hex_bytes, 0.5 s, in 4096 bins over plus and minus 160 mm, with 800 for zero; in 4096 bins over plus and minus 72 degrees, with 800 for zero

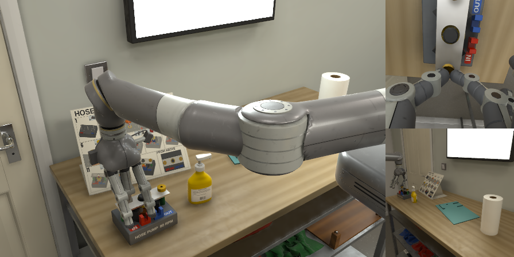R -188 580 753, 1 100 0, 59 0 -81, 0, tips 0 -13 176, 30 96 175, 0 10 178, -30 96 176. Base. Camera 1535, -1 46 89, 100 1 0

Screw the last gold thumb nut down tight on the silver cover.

8177EF7F37FF7FC3EBEDC8007508338009207328008F985280091373C800800800
